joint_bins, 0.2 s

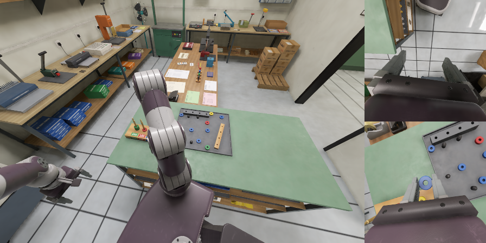R joints 43 16 31 105 -89 23 -55, 321 -550 184, 5 -57 -82, -100 -8 0, 34. L joints -25 36 -8 108 0 44 31, 435 13 212, 0 0 -100, -11 99 0, 94. Torso joints 751. Base. Head -65 50. Camera -25 -72 803, 27 -58 -77, -90 -43 0

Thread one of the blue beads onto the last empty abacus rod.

105 127 115 135 150 136 115 65 128 128 128 128 128 128 128 255 128 128 128 128 128 128
